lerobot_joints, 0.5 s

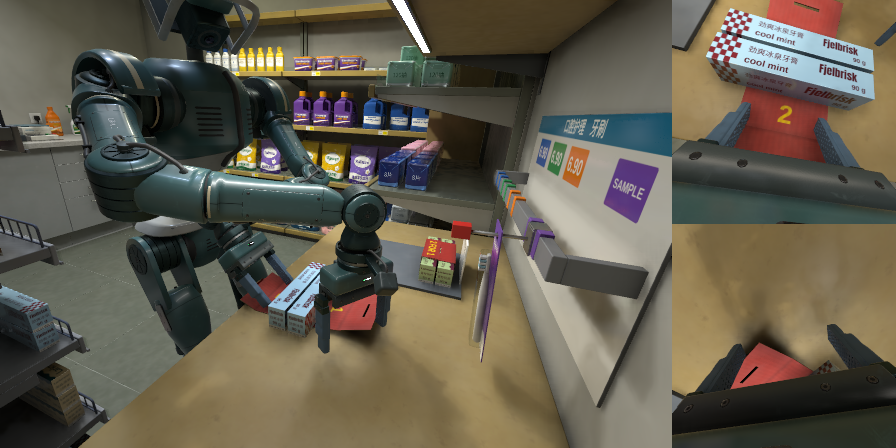R joints 69 28 -78 66 -109 84 -114, 571 -197 37, 2 -1 -100, -48 -88 0, 108. L joints 51 -14 -100 87 11 -104 -73, 365 -139 17, 69 9 -72, 13 -99 0, 84. Torso joints 438. Base. Camera 720 -580 372, -42 84 -34, 89 46 4
{"right_j1.pos": 69.4, "right_j2.pos": 28.1, "right_j3.pos": -77.7, "right_j4.pos": 66.0, "right_j5.pos": -108.7, "right_j6.pos": 84.2, "right_j7.pos": -114.5, "right_grip.pos": 98, "left_j1.pos": 51.3, "left_j2.pos": -13.7, "left_j3.pos": -99.6, "left_j4.pos": 86.6, "left_j5.pos": 11.0, "left_j6.pos": -103.9, "left_j7.pos": -73.4, "left_grip.pos": 76, "t1.pos": 438.0, "forward.pos": 0.0, "left.pos": 0.0, "turn_left.pos": 0.0}

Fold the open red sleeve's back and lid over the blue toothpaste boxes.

{"right_j1.pos": 68.2, "right_j2.pos": 39.4, "right_j3.pos": -77.2, "right_j4.pos": 88.8, "right_j5.pos": -115.3, "right_j6.pos": 79.7, "right_j7.pos": -103.4, "right_grip.pos": 98, "left_j1.pos": 51.0, "left_j2.pos": -13.4, "left_j3.pos": -99.6, "left_j4.pos": 86.0, "left_j5.pos": 11.5, "left_j6.pos": -102.7, "left_j7.pos": -73.6, "left_grip.pos": 76, "t1.pos": 437.3, "forward.pos": -0.1, "left.pos": 0.1, "turn_left.pos": 0.0}
